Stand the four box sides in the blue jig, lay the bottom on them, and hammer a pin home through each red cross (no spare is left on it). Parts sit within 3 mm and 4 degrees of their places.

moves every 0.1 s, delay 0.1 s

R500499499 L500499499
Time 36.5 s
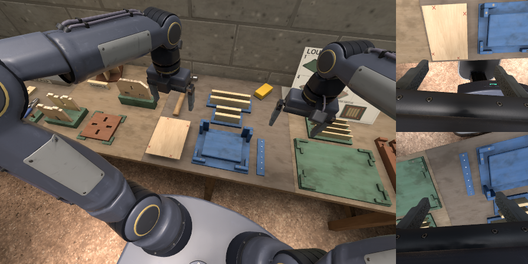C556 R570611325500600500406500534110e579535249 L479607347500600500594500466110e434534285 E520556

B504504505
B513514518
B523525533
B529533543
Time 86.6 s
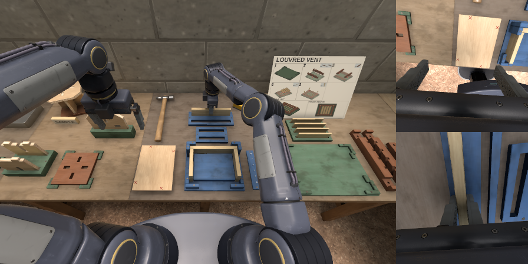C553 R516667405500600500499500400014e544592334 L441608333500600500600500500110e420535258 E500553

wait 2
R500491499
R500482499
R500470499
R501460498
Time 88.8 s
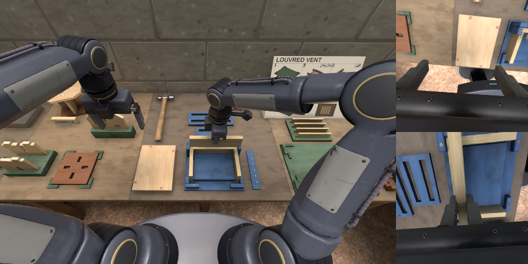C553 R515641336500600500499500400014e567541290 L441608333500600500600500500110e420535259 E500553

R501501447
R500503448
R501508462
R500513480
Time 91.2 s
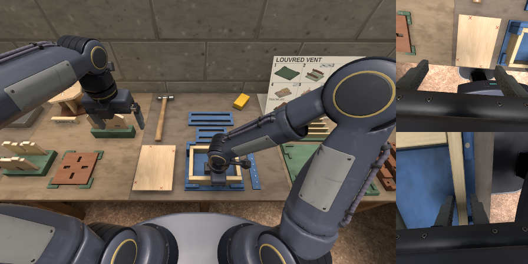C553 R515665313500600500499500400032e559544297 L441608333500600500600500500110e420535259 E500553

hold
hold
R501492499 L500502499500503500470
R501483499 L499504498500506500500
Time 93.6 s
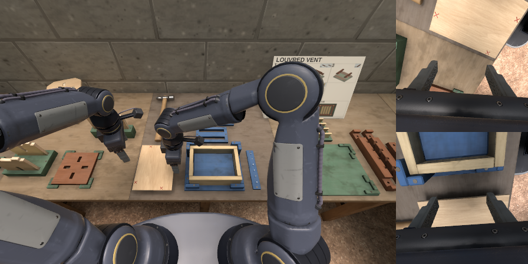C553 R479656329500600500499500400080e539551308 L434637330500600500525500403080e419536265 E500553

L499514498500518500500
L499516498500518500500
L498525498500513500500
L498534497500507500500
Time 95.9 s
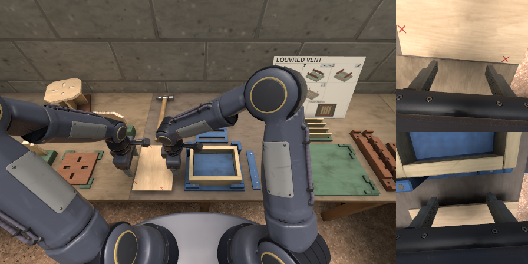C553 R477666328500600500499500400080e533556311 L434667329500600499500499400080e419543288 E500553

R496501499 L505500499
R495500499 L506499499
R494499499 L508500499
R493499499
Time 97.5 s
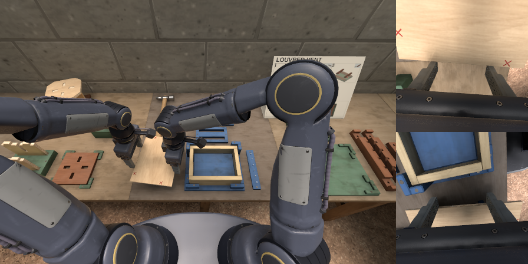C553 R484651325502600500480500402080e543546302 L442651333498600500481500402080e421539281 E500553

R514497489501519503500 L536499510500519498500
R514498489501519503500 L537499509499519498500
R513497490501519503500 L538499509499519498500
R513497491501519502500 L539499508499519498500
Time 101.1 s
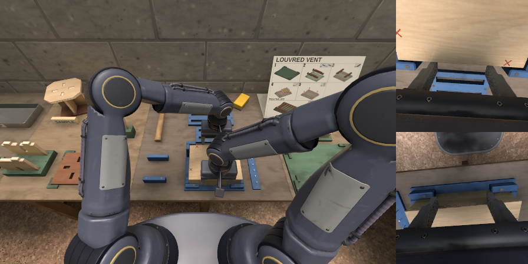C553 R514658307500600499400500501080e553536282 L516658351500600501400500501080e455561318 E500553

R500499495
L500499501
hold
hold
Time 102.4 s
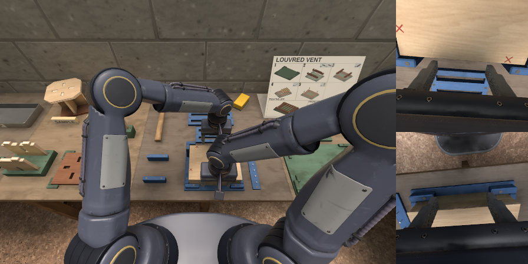C553 R514658306500600500400500501080e553536282 L516658351500600500400500501080e455562319 E500553

R499500503
R500500504
R500500504
hold
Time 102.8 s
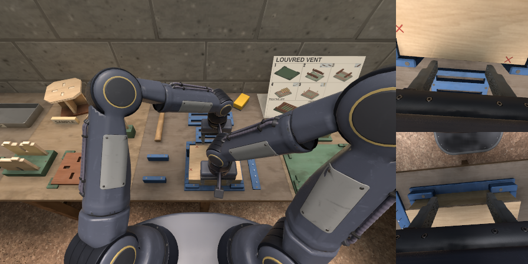C553 R514658308500600500400500501080e553536283 L516658351500600500400500501080e455562319 E500553

R500499500
hold
hold
hold
R500495497 L499491499
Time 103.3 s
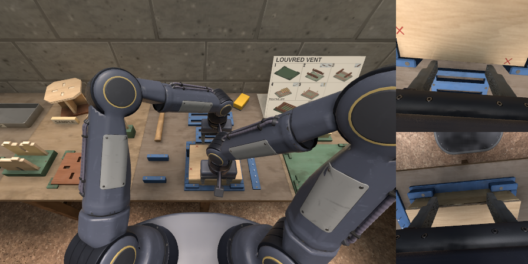C553 R514658308500600500400500501080e553536283 L516658351500600500400500501080e455562319 E500553

R500488495 L499481500
R499474495 L498467503
R500463498500501500500 L493459507500500500466
R504462504500507500500 L481466518503500500500
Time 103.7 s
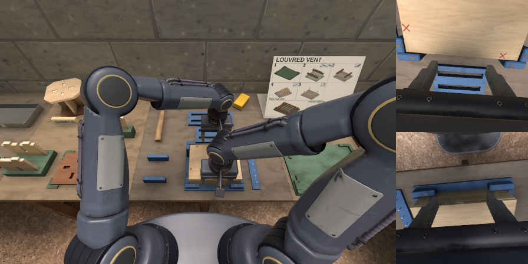C553 R514650307500600500400500502080e560534275 L515648353500600500400500501080e452558315 E500553

R508469509500514499500 L468482529506500500500
R510480512500522499500 L460494535508500500500
R510489512500528500500 L459499535508500500500
R511494513500531500500 L458501536508500500500
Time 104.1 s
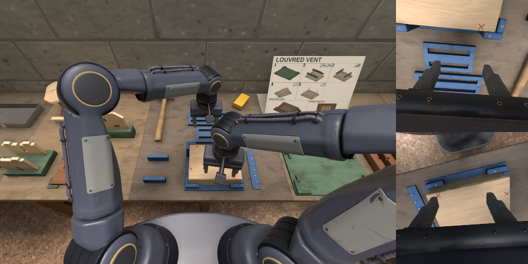C553 R518639311500600500403500525080e565533269 L502641365500600509400500501056e443556314 E500553

R512495515500531500500 L458502536508499500500
R513496516500531500500 L459502536508499500500
R514497516500531500500 L459502536508500500500
R515497516500531499500 L458502536509500500500
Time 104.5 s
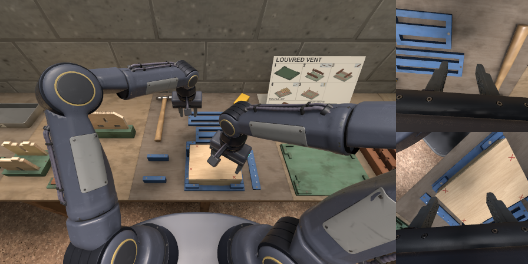C553 R523637318499600500425500566080e565534269 L484642381500598520400500501046e435557314 E500553

R514497515501531500460 L458502535509500500500
R510497513501529505460 L459501535508500500500
R508497512502529510460 L459502536508500500500
R507497512502528512460 L461506536509499500500
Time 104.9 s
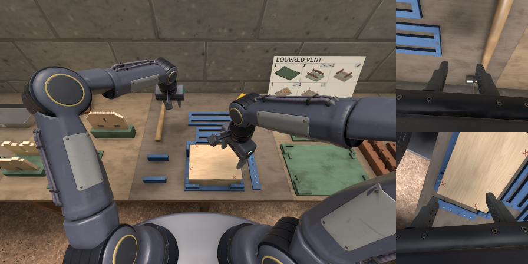C553 R528636324495600501461497592065e567534268 L467643396500595531400500501046e428561315 E500553

R507497511502528513460 L465511535508499500500
R507497512502528513466 L473523532506500500500
R507497512502528513500 L482532529
R508496512502528513500 L492530520
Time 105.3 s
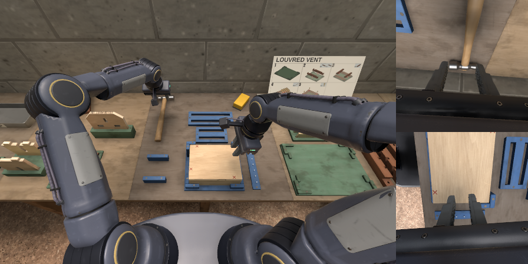C553 R531635330478597509502491600009e571534264 L453650411500592540400500501046e424570321 E500553

R508496512502528513500 L498520511
R509496513503529513500 L500509503
R509496513503529512500
R508496512502527512500 L501499499
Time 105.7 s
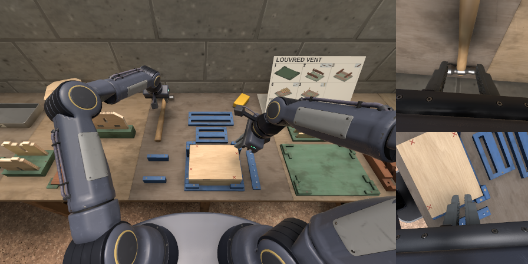C553 R535634335467591524544492589009e574534260 L452658416500591540400500501046e425575324 E500553

R508496512502525512500
R507497509502520509500
R504498505501513506500
R502499502
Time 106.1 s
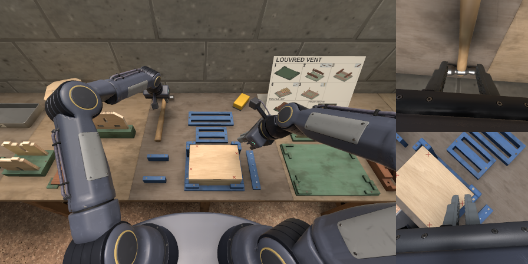C553 R538633340464585538571499570009e575535257 L452658416500591541400500500046e425575324 E500553

R501499500500502501500
hold
hold
L499506504
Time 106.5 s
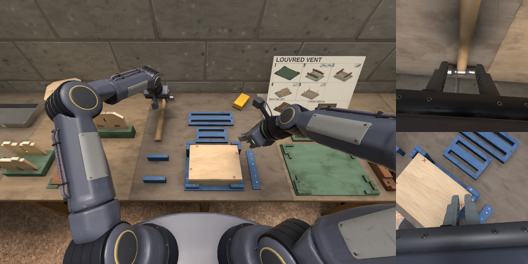C553 R538633340464585539574501568009e575535257 L452658416500591541400500500046e425575324 E500553

L498515510
L498524515500499501500
L498527516
L499523513
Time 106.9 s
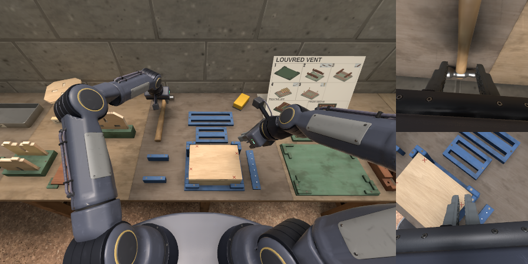C553 R538633340464585539574500568009e575535257 L452665420499592540400500500046e428583329 E500553

L499519510
L499515507
L499513505
L499507503
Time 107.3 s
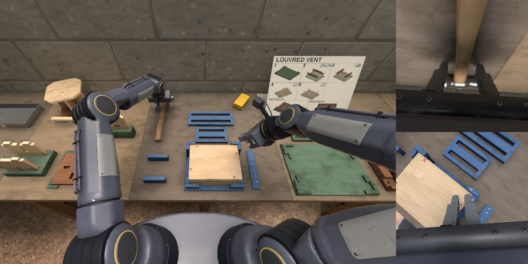C553 R538633340464585539574500568009e575535257 L451674425499591540400499500046e430591332 E500553

hold
hold
L500499499500500500460
L500499499500500500460
L500499499500500500460
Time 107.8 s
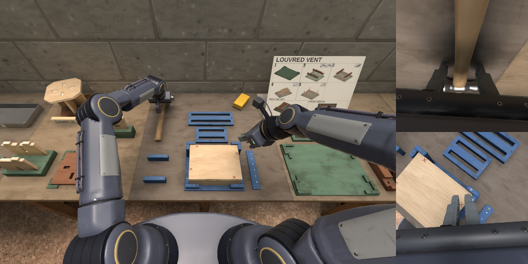C553 R538633340464585539574500568009e575535257 L451675425499591540400499500046e430592332 E500553

hold
L500499499500500500465
hold
hold
hold
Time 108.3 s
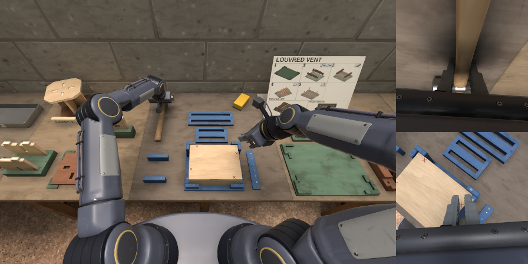C553 R538633340464585539574500568009e575535257 L451675425499591540400500500023e430592332 E500553

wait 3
L500492499
L500484499
L500474499
L500467497
L501459495
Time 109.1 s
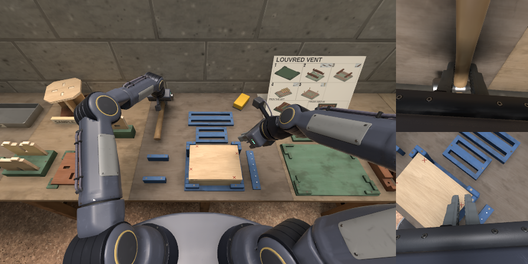C553 R538632340464585539574501568009e575535257 L451669425499592540400499500023e429587330 E500553

L501452492
L501451485
L500454478
L500459470
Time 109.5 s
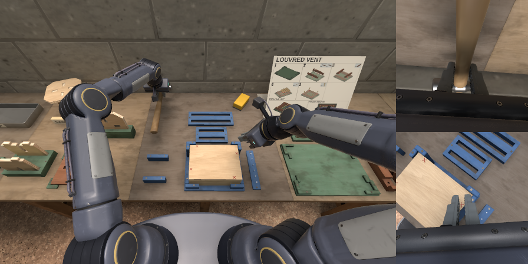C553 R538633340464585539574501568009e575535257 L451650421499592540400499500023e427574324 E500553

L500466467
L499476472
L499486481
L500494490
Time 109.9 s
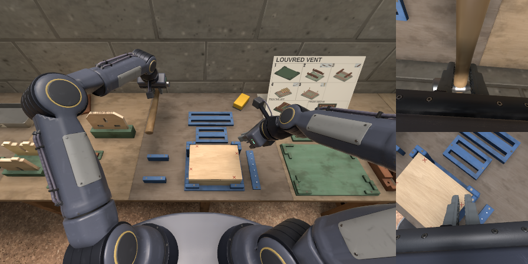C553 R538632340464585539574501568009e575535258 L451638409499591540400499500023e423562315 E500553

L500497496
L500497499501500500500
hold
hold
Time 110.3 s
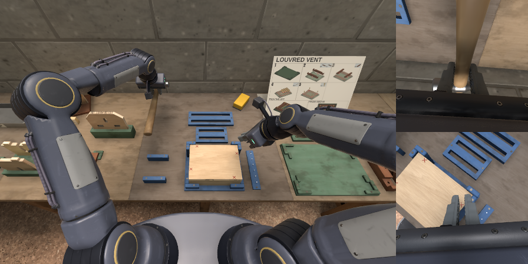C553 R538633340464585539574501568009e575535257 L451637408499591540400499500023e423562314 E500553

B499499499
B492495493
B478488482
B465481470
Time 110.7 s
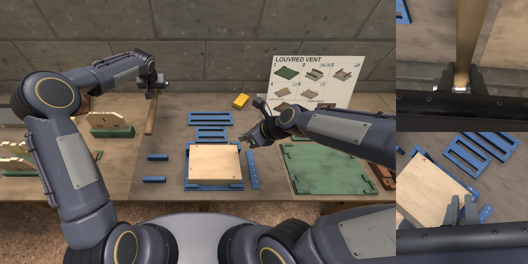C554 R539633340464585538574501568009e577535254 L451638407499592540400499500023e425562312 E500553

B456476463
B457477464
B463480469
B477487480
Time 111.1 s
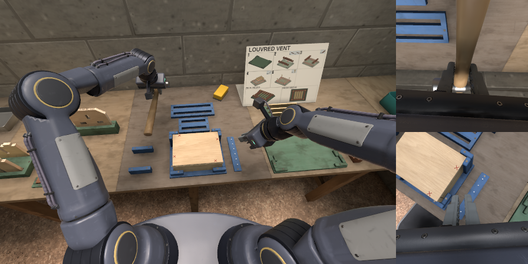C553 R538632340464585539574500568009e576535255 L451637408499591541400499500023e424562314 E500553

hold
hold
hold
hold
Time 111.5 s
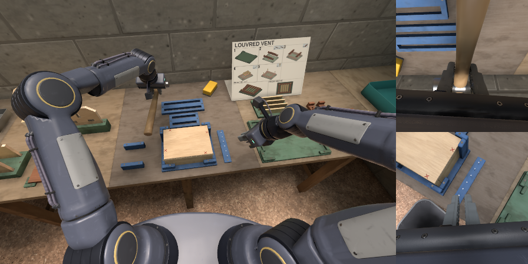C553 R538633341464585539574501568009e575535257 L451638408499592540400499500023e423562314 E500553

hold
hold
hold
hold
